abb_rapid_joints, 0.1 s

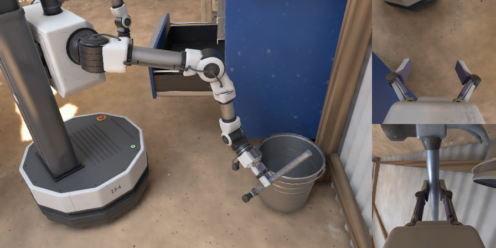R joints 82 35 74 -119 -53 156, 420 -722 298, -2 -88 -47, 96 11 -26, 21. L joints 121 13 113 -1 -19 1, 436 278 425, -19 -14 -97, -18 98 -10, 96. Torso joints 271. Camera -304 -1215 1237, 47 64 -61, 77 -64 -7
T_ROB_R: MoveAbsJ [81.5,34.8,73.6,-119.2,-52.9,156.5], vmax, fine, tool0;
T_ROB_R: g_MoveTo 21.1;
T_ROB_L: MoveAbsJ [120.5,12.6,113.0,-1.0,-19.2,0.6], vmax, fine, tool0;
T_ROB_L: g_MoveTo 96.0;
Set_torso [270.7];

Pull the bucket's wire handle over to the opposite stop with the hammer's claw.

T_ROB_R: MoveAbsJ [82.5,34.0,72.5,-116.9,-52.9,153.8], vmax, fine, tool0;
T_ROB_R: g_MoveTo 0.0;
T_ROB_L: MoveAbsJ [120.5,12.6,113.1,-0.9,-19.1,0.5], vmax, fine, tool0;
